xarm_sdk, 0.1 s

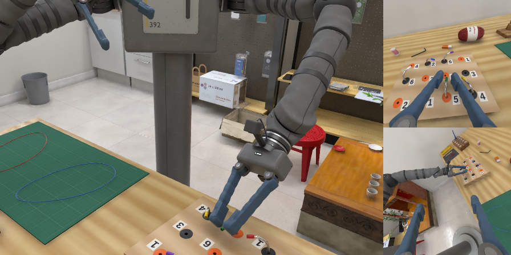R 417 -84 372, 39 70 -60, 60 -69 -41, 124. L 753 127 91, 61 -57 -54, -77 -59 -25, 21. Camera 1211 54 516, -89 2 -45, 1 100 2
right.set_servo_cartesian([417.0, -84.4, 371.9, -145.6, -43.8, 16.0])
right.set_gripper_position(850)
left.set_servo_cartesian([753.2, 127.1, 90.5, -155.3, -53.3, -72.9])
left.set_gripper_position(144)

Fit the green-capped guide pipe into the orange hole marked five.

right.set_servo_cartesian([416.9, -84.3, 372.0, -145.6, -43.8, 16.0])
left.set_servo_cartesian([741.6, 138.0, 103.4, -155.3, -53.4, -72.9])
left.set_gripper_position(384)
